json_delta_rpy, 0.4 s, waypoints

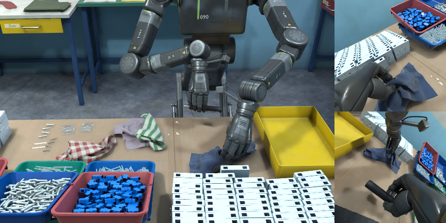R 385 -71 81, 0 0 -100, 100 -8 0, 18, tips 16 27 124, 21 61 125, 3 60 125, -13 59 122, -28 57 109. L 644 -23 65, -5 -30 -95, -98 18 0, 0, tips 16 -43 123, 21 -57 125, 4 -56 125, -13 -52 122, -27 -53 110. Base. Camera 1562 -225 808, -85 1 -53, 2 100 -1

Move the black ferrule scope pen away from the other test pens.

{"right": {"position": {"x": 11.3, "y": -53.4, "z": 32.0}, "rotation": {"roll": 0.0, "pitch": -0.7, "yaw": 1.7}, "grip": 0.04, "thumb": {"thumb_x": -0.5, "thumb_y": 14.8, "thumb_z": -3.9}, "index": {"index_x": 0.0, "index_y": -9.0, "index_z": -3.0}, "middle": {"middle_x": 0.3, "middle_y": -4.4, "middle_z": -1.8}, "ring": {"ring_x": 0.3, "ring_y": -2.4, "ring_z": -0.8}, "little": {"little_x": 0.1, "little_y": 0.0, "little_z": 0.0}}, "left": {"position": {"x": 0.1, "y": 0.1, "z": 0.2}, "thumb": {"thumb_x": -0.1, "thumb_y": -10.5, "thumb_z": -4.5}, "index": {"index_x": -0.2, "index_y": 9.3, "index_z": -3.2}, "middle": {"middle_x": 0.2, "middle_y": 3.6, "middle_z": -1.7}, "ring": {"ring_x": 0.0, "ring_y": -0.8, "ring_z": 0.0}, "little": {"little_x": 0.1, "little_y": 0.0, "little_z": 0.0}}}
